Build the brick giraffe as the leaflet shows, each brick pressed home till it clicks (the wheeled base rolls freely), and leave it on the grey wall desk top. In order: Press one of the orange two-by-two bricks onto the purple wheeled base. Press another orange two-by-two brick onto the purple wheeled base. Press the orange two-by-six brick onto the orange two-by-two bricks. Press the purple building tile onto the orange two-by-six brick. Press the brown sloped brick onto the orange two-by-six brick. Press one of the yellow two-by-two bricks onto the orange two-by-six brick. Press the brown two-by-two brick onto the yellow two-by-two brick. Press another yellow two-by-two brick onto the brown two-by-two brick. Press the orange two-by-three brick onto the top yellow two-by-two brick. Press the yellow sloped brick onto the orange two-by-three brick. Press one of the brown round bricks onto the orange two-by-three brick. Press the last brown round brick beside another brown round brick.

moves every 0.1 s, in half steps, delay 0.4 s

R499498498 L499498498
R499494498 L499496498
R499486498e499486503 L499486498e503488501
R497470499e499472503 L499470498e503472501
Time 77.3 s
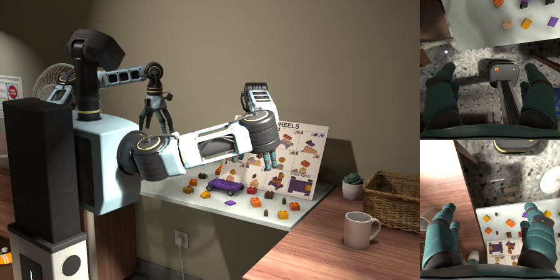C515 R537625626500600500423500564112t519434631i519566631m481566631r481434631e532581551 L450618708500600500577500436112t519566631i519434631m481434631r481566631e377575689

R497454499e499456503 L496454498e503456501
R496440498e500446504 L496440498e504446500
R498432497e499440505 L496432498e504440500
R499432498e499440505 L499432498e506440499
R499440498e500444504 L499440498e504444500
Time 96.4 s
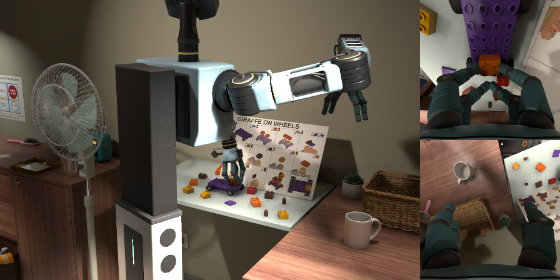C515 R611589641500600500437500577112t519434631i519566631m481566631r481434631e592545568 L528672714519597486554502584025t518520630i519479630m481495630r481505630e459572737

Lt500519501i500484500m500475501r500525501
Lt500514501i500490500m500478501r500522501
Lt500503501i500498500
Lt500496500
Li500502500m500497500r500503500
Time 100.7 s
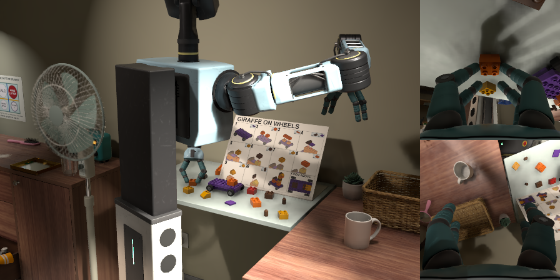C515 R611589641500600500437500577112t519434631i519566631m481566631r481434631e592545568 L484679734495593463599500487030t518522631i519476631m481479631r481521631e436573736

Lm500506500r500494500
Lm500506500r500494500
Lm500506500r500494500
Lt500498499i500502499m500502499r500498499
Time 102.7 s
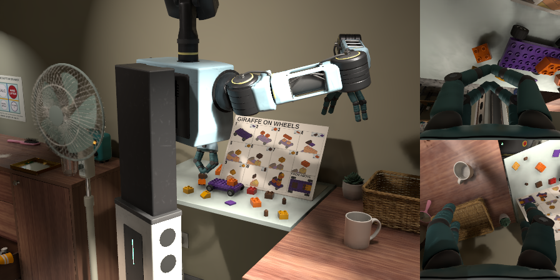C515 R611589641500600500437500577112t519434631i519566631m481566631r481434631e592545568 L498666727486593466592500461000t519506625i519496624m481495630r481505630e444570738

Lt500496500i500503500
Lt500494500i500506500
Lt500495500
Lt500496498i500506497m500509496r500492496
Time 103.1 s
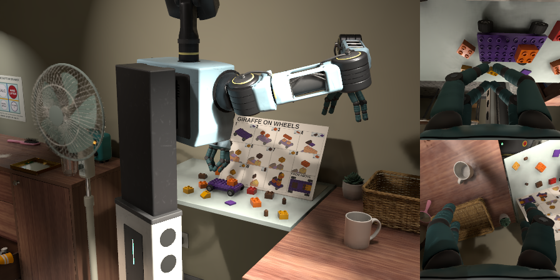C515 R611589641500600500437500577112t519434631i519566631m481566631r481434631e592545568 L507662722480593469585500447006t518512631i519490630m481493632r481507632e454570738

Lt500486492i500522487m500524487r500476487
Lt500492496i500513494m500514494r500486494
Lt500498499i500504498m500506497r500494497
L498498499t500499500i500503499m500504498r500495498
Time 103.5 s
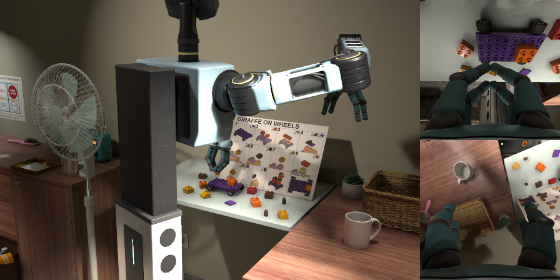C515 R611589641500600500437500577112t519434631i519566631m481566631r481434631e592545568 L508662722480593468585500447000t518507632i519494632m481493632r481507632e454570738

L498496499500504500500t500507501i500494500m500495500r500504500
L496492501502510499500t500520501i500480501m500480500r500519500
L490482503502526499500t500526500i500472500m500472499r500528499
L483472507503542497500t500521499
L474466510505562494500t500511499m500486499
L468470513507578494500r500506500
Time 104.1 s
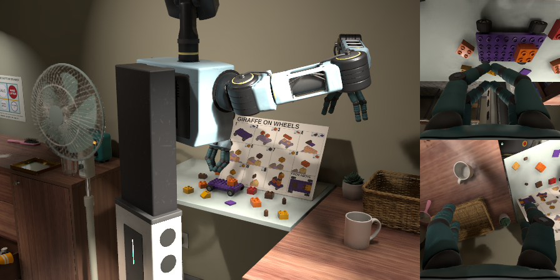C515 R611589641500600500437500577112t519434631i519566631m481566631r481434631e592545568 L507662722480593469584500446002t518510631i519492631m481492632r481508632e454570738

L463484515506590492500
L461500516506594492500t500499500m500499500
L457522517504594491500t500499500m500501500e485494500
L457540519502592491500m500501500r500499500e483504499
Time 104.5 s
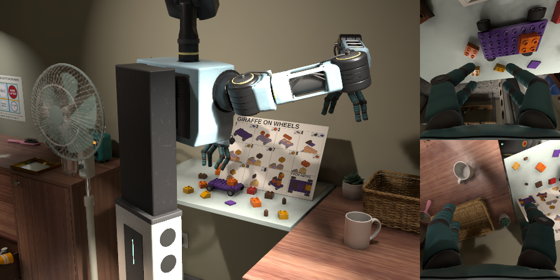C515 R611589641500600500437500577112t519434631i519566631m481566631r481434631e592545568 L505658724475594476569500427051t518534631i519467631m481467631r481533631e453568738

L457556519502584491500e476522497
L459564518500572494500
L465560514500554494500
L472548512501538496500
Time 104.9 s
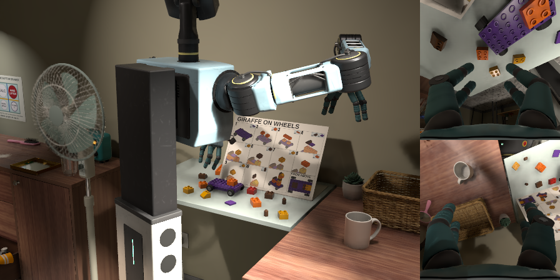C515 R611589641500600500437500577112t519434631i519566631m481566631r481434631e592545568 L498659727472596493523500403052t518534631i519466631m481466631r481535631e449566738

L481532507501522496500
L487518504501512498500
hold
hold
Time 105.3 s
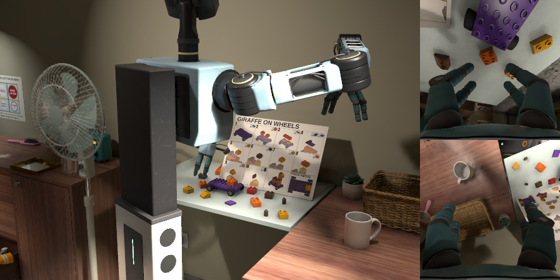C515 R611589641500600500437500577112t519434631i519566631m481566631r481434631e592545568 L493669731475597504484500401052t518534631i519466631m481466631r481534631e446570738

L498500499500500500500
hold
hold
hold
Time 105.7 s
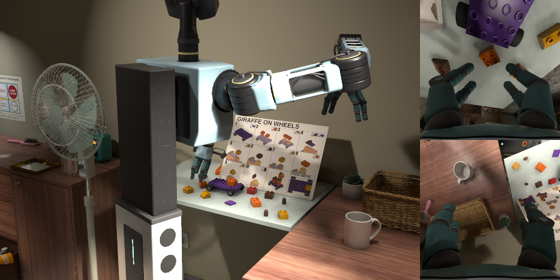C515 R611589641500600500437500577112t519434631i519566631m481566631r481434631e592545568 L491672732476597506477500403052t518534631i519466631m481466631r481534631e444571738

L499502498500492500500
L499506496500486500500
L499512496500484500500
L499520496500486500500
L498528499
L499532498
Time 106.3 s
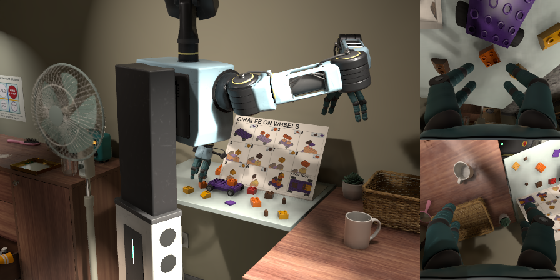C515 R611589641500600500437500577112t519434631i519566631m481566631r481434631e592545568 L491672731476597505478500402052t518534631i519466631m481466631r481534631e444571738

L499530498
L499522498
hold
hold
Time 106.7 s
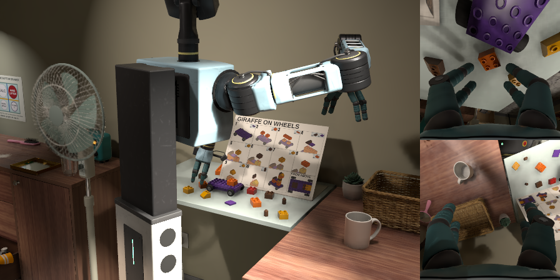C515 R611589641500600500437500577112t519434631i519566631m481566631r481434631e592545568 L490676731476597503486500401052t518534631i519466631m481466631r481534631e446572738

hold
hold
Lt500495500i500505500m500505500r500495500
hold
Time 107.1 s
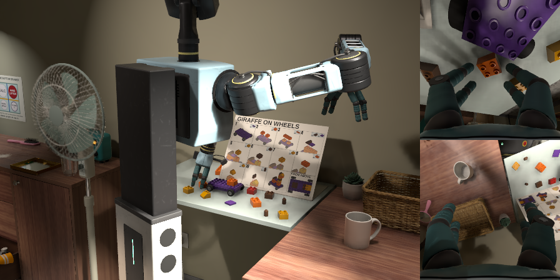C515 R611589641500600500437500577112t519434631i519566631m481566631r481434631e592545568 L491680731476597503486500401052t518534631i519466631m481466631r481534631e448574737

Lt500495500i500505500m500505500r500495500
Lt500495500i500505500m500505500r500495500
Lt500495500i500505500m500505500r500495500
Lt500495500i500505500m500505500r500495500
Lt500495500i500505500m500505500r500494500
Lt500495500i500505500m500505500r500494500
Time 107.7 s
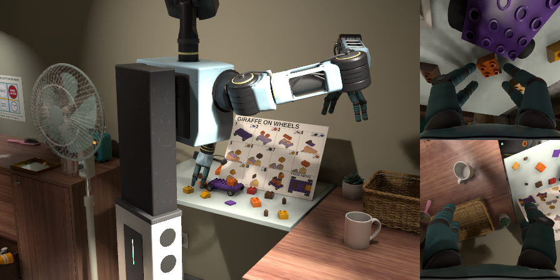C515 R611589641500600500437500577112t519434631i519566631m481566631r481434631e592545568 L491680731476597503486500401043t518529631i519470631m481470631r481530631e448575737

Lt500501500i500501500m500505500r500494500
Lt500501500m500505500r500494500
Lm500505500r500494500
Lm500505500r500494500
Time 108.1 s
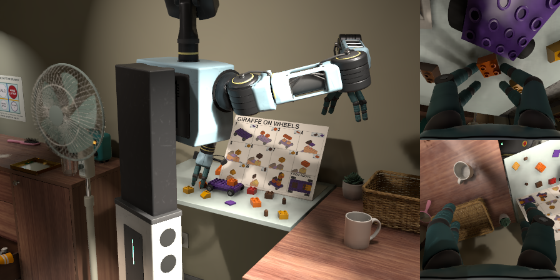C515 R611589641500600500437500577112t519434631i519566631m481566631r481434631e592545568 L491680731476597503486500401033t518523631i519475631m481476631r481524631e448575737

Lm500505500r500494500
Lm500505500r500494500
Lm500505500r500494500
Lm500505500r500494500
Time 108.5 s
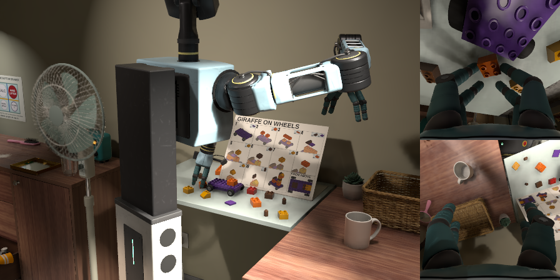C515 R611589641500600500437500577112t519434631i519566631m481566631r481434631e592545568 L491680731476597503486500401033t518524631i519475631m481482631r481517631e448574737

Lm500505500r500494500
Lm500505500
Lm500505500
Lt500498499i500504499m500503499r500496498
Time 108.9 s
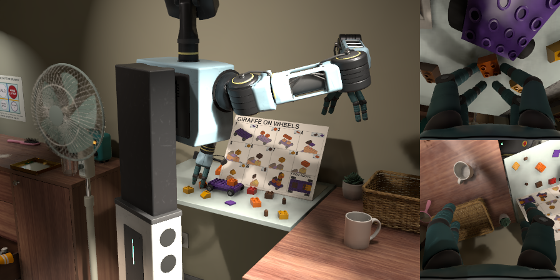C515 R611589641500600500437500577112t519434631i519566631m481566631r481434631e592545568 L491680731476597503486500401033t518524631i519475631m481487631r481510631e448574737

Lt500493498i500512497m500509495r500489494
Lt500488496i500519494m500516491r500482490
Lt500487496i500520493m500518490r500481489
Lt500487496
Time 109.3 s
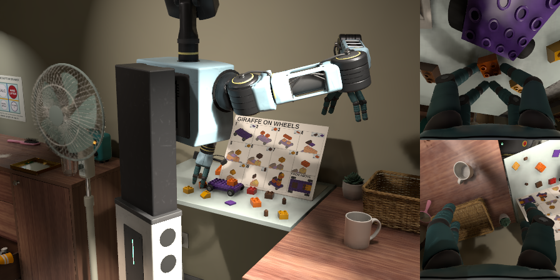C515 R611589641500600500437500577112t519434631i519566631m481566631r481434631e592545568 L491680731476597503486500401033t518524631i519475631m481492631r481506632e448574737

hold
hold
L496498501
L490498503
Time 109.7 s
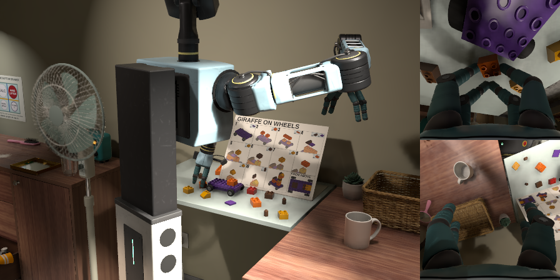C515 R611589641500600500437500577112t519434631i519566631m481566631r481434631e592545568 L491680731476597503486500401028t518522630i519478631m481493630r481504631e448575737

L485496506
L479496508
L476498511e474504497
L476500511e472506496
L480502510
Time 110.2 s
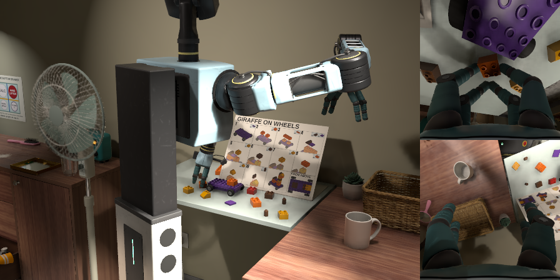C515 R611589641500600500437500577112t519434631i519566631m481566631r481434631e592545568 L490680731476597503486500401028t518522630i519478631m481493630r481504630e447574737

L483502507
hold
L494500502
hold
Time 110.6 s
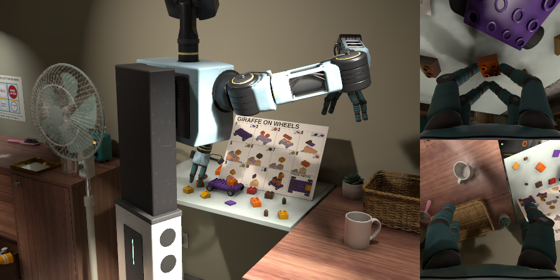C515 R611589641500600500437500577112t519434631i519566631m481566631r481434631e592545568 L487679733476597503486500401028t518522630i519478631m481493630r481504630e444575737

hold
hold
Lt500494498i500510497m500509496r500491495
Lt500499500i500499500m500499500r500499500
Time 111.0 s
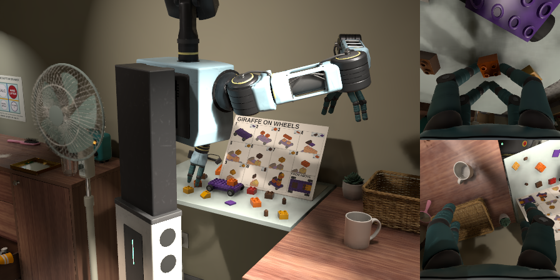C515 R611589641500600500437500577112t519434631i519566631m481566631r481434631e592545568 L485680734476597503486500401028t518522630i519478631m481493630r481504630e442575737

Lt500502500i500498500m500498500r500502500
Lt500504500i500496500m500496500r500504500
Lt500511500i500491500m500485500r500516500
Lt500516500i500485500m500476500r500527500
Lt500510501i500491500r500524500
Lt500501501i500498500
Lt500497500m500494500
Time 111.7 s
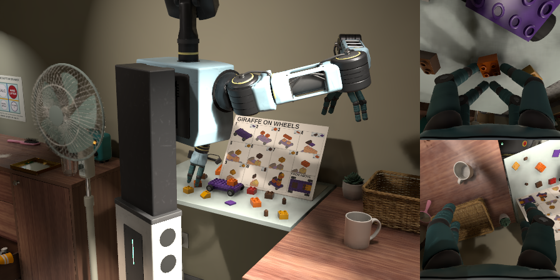C515 R611589641500600500437500577112t519434631i519566631m481566631r481434631e592545568 L485680734476597503486500401035t518525630i519474631m481490631r481507631e442575737

Lr500503500
L499498498
L499494498
L499490498
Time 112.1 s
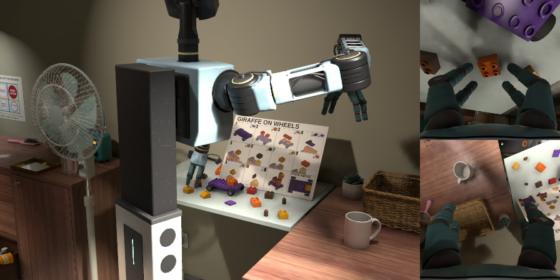C515 R611589641500600500437500577112t519434631i519566631m481566631r481434631e592545568 L485680734476597503486500401055t518535631i519465631m481468631r481532631e442575737

L499482498
L499480498
L499478498
L498474499500494500500
L498466499500484500500
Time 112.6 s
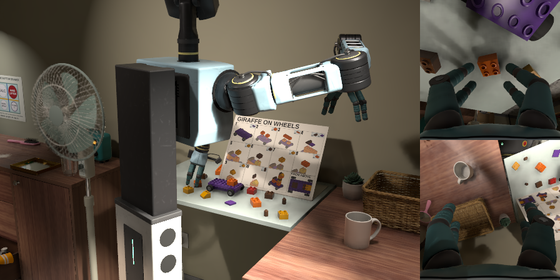C515 R611589641500600500437500577112t519434631i519566631m481566631r481434631e592545568 L485679734476597503486500401052t518534631i519466631m481466631r481534631e441575737

L499466496500474500500
L499474496500468500500
L499486496500472500500
L499494496500480500500
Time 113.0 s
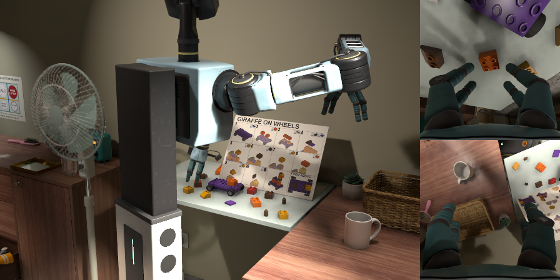C515 R611589641500600500437500577112t519434631i519566631m481566631r481434631e592545568 L485675734476597503487500401052t518534631i519466631m481466631r481534631e440573737

L499498496500488500500
hold
hold
hold
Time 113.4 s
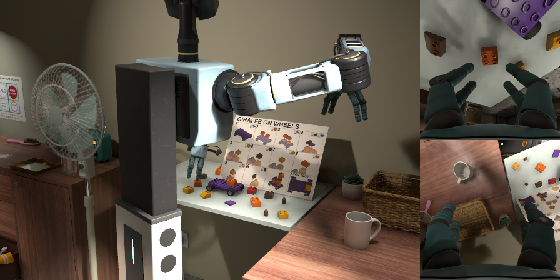C515 R611589641500600500437500577112t519434631i519566631m481566631r481434631e592545568 L485671734476597499503500400052t518534631i519466631m481466631r481534631e437572736

L497512497500492500500t500495500i500505500m500505500r500495500
L497524497500488500500
L497536497500488500500t500495500i500505500m500505500r500495500
L498540499t500495500i500505500m500505500r500495500
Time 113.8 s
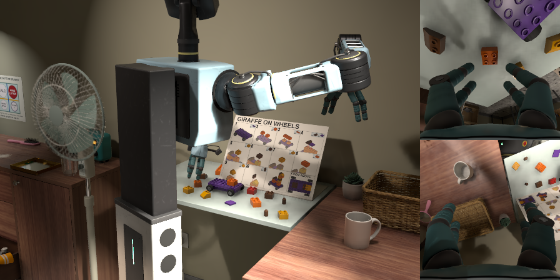C515 R611589641500600500437500577112t519434631i519566631m481566631r481434631e592545568 L485671733476597498507500400052t518534631i519466631m481466631r481534631e437572736

L498534499t500496500i500505500m500505500r500495500
L499524498t500495500i500505500m500505500r500495500
L499514498t500496500i500505500m500505500r500495500
Lt500496500i500505500m500505500r500495500
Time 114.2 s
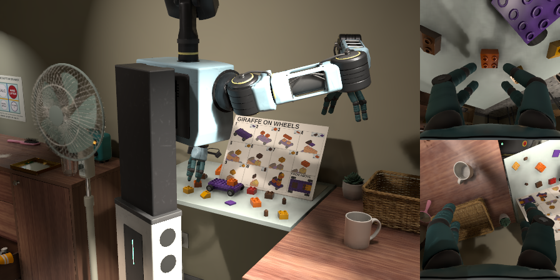C515 R611589641500600500437500577112t519434631i519566631m481566631r481434631e592545568 L485675733476597497512500401042t518529631i519470631m481471631r481529631e438573736

Lt500496500i500505500m500505500r500495500
Lt500501500i500501500m500505500r500495500
Lt500501500m500505500r500495500
Lm500505500r500495500
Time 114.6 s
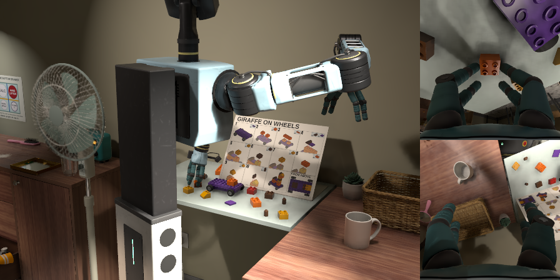C515 R611589641500600500437500577112t519434631i519566631m481566631r481434631e592545568 L485679733476597497513500401031t518523631i519476631m481477631r481523631e440575736

Lm500505500r500495500
Lm500505500r500495500
Lm500505500r500495500
Lm500505500r500495500
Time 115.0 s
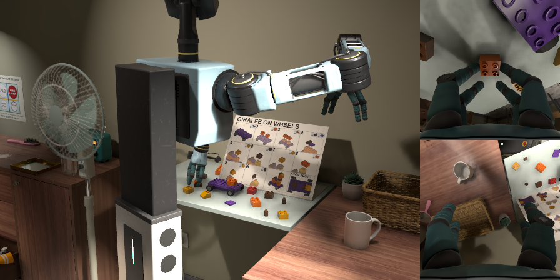C515 R611589641500600500437500577112t519434631i519566631m481566631r481434631e592545568 L485680733476597497513500401030t518523631i519477632m481482631r481518631e440575736

Lm500505500r500495500
Lm500505500r500495500
Lm500505500r500495500
Lt500495499i500509498m500507497r500493497
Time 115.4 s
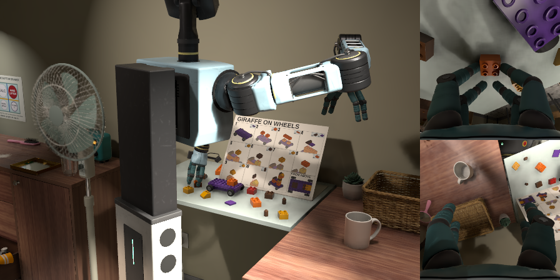C515 R611589641500600500437500577112t519434631i519566631m481566631r481434631e592545568 L485680733476597497513500401030t518523631i519477632m481488631r481512631e440575736

L498494499t500485495i500525491m500521488r500480488
L499488498t500475489i500537480m500532476r500468476
L505470496500506500500t500473487i500539477m500534473r500466473
L517448493500518500500i500539477
L538430487500538500500
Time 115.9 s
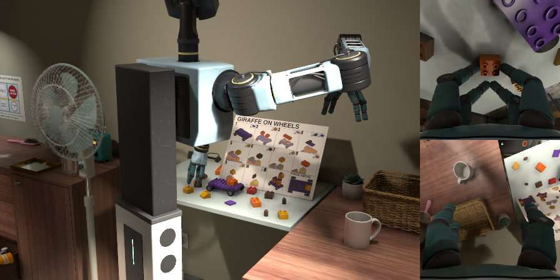C515 R611589641500600500437500577112t519434631i519566631m481566631r481434631e592545568 L485680733476597497513500401028t518522631i519478631m481494631r481506631e440575736

L565424479500560500500t500475489e538476510
L585432475500576500500
L592444473501582502500
L585464475501574502500
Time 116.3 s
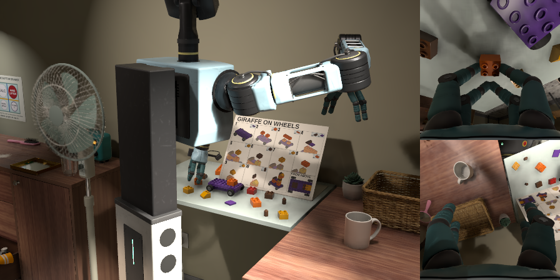C515 R611589641500600500437500577112t519434631i519566631m481566631r481434631e592545568 L486674733476597498507500400025t518520630i519480631m481495630r481505630e439573737

L567484479501560502500
L546498485500540500500
L524506491499524498500
L511508495499510498500
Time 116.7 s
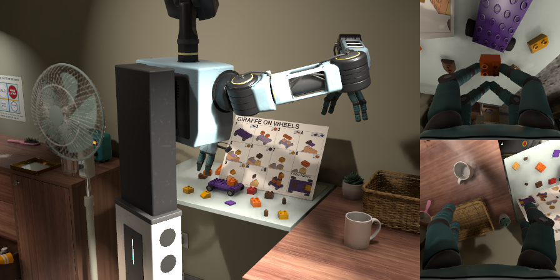C515 R611589641500600500437500577112t519434631i519566631m481566631r481434631e592546568 L497665730477597506473500404025t518520630i519480631m481495630r481505630e446570738

hold
hold
hold
hold
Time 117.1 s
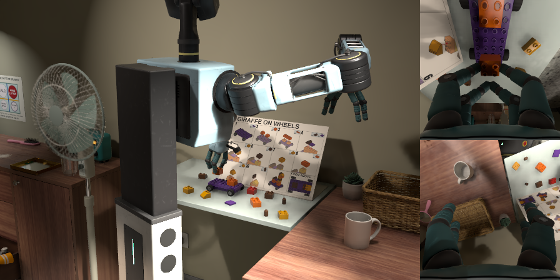C515 R611589641500600500437500577112t519434631i519566631m481566631r481434631e592546568 L507663727479597513448500415025t518520630i519480631m481495630r481505630e455571738

L498510499502500499500
L498520501503500497500
L498526501
L498524499503500497500
hold
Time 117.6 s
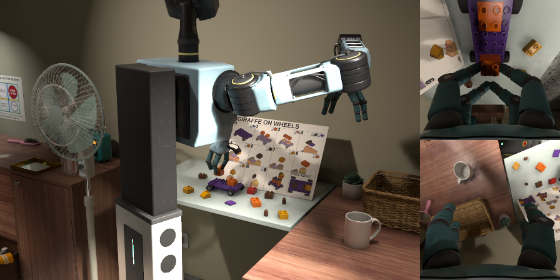C515 R611589641500600500437500577112t519434631i519566631m481566631r481434631e592546568 L507664727479597513446500416025t518520630i519480631m481495630r481505630e455571738

hold
hold
hold
L498500501
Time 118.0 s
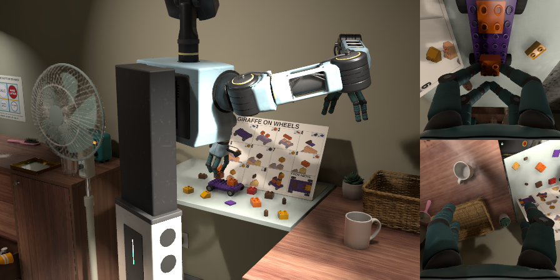C515 R611589641500600500437500577112t519434631i519566631m481566631r481434631e592546568 L507668727481597514446502416025t518520630i519480631m481495630r481505630e456573738

hold
hold
Li500540476
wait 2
L498504499
L498508499
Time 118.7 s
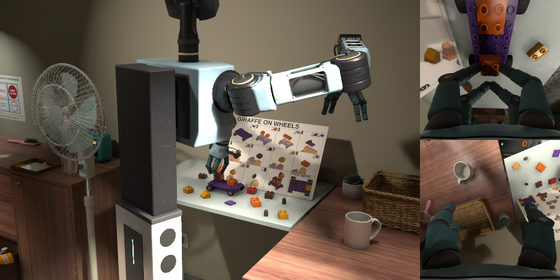C515 R611589641500600500437500577112t519434631i519566631m481566631r481434631e592546568 L507669727481597515446502416025t518520630i519480631m481495630r481505630e456573738

L498510499501500502500
L499510498
L499508498
L499508498
L498510499
L498514499
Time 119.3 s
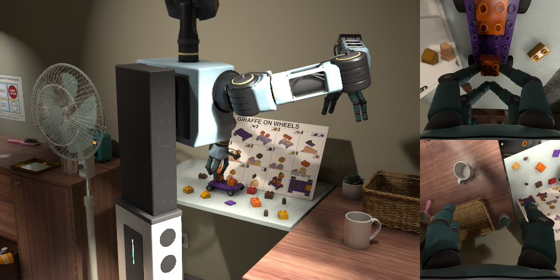C515 R611589641500600500437500577112t519434631i519566631m481566631r481434631e592546568 L507670727481597515446502416025t518520630i519480631m481495630r481505630e457573737

L498518499
L498524499
hold
hold
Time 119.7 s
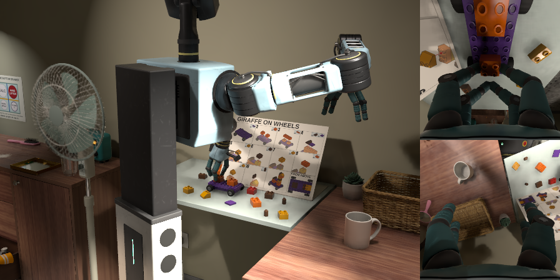C515 R611589641500600500437500577112t519434631i519566631m481566631r481434631e592546568 L507671727480597515446502416025t518520630i519480631m481495630r481505630e458574737

L494508502
L494500502
L494498502
hold
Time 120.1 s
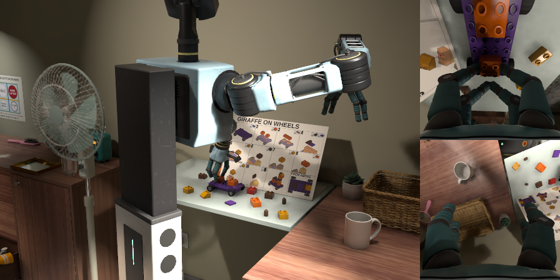C515 R611589641500600500437500577112t519434631i519566631m481566631r481434631e592545568 L508672727481597515446503416024t518520630i519480631m481495630r481505630e458575737

hold
hold
L498500499500500500500
hold
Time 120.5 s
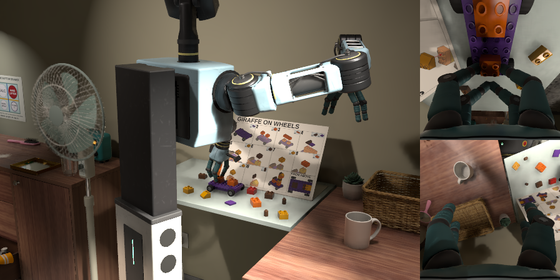C515 R611589641500600500437500577112t519434631i519566631m481566631r481434631e592546568 L507672727481597515446502416024t518520630i519480631m481495630r481505630e458575737

Lt500487495i500522491m500519489r500481489
Lt500501500i500501500m500501500r500501500
Lt500502500i500498500m500498500r500502500
Lt500504500i500496500m500496500r500504500
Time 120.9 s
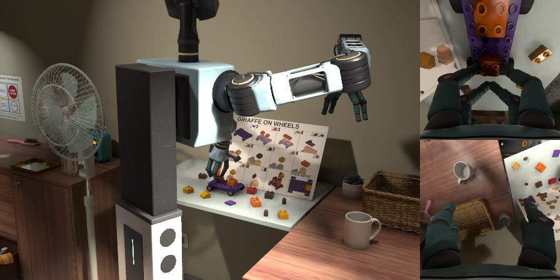C515 R611589641500600500437500577112t519434631i519566631m481566631r481434631e592546568 L507672727481597515446502416025t518520630i519480631m481495630r481505630e458575737

Lt500510501i500490500m500484500r500515500
Lt500517501i500483500m500474501r500525501
Lt500511501i500489500
Lt500502500i500496500m500485500r500515500
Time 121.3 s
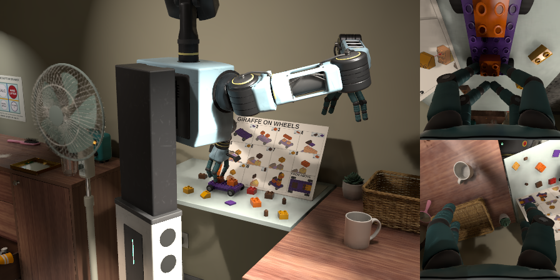C515 R611589641500600500437500577112t519434631i519566631m481566631r481434631e592546568 L507672727481597515446502416030t518523630i519477631m481493631r481508630e457575737

Li500501500
Li500502500
hold
L498496501
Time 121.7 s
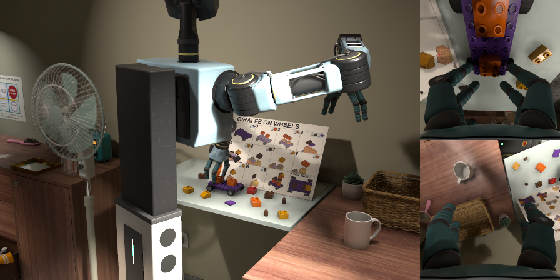C515 R611589641500600500437500577112t519434631i519566631m481566631r481434631e592546568 L507672727481597515446502416057t518537631i519464631m481471632r481529631e458575737

L498490501
L498482501
L498480499
L494482500500498500500
L476482505500494500500
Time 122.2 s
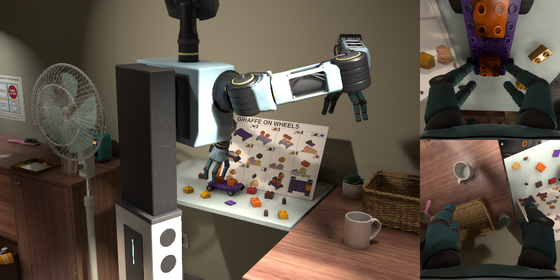C515 R611589641500600500437500577112t519434631i519566631m481566631r481434631e592546568 L507672727481597515446502416052t518534631i519465631m481466631r481534631e458575737

L451482516499486498500
L418480532499472496500
L392482550496456495500
L379486564496442493500
